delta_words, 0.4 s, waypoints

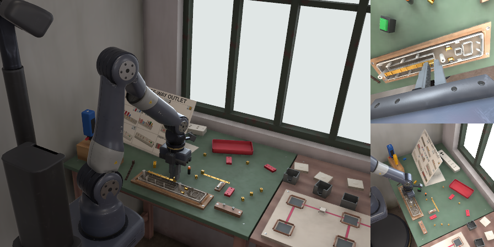R -17 813 1178, -1 100 0, 87 0 -49, 11. Base. Camera 882, 1 45 89, 100 -3 0

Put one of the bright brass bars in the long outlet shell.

R down 24 away 4 tipaway 0 close 3
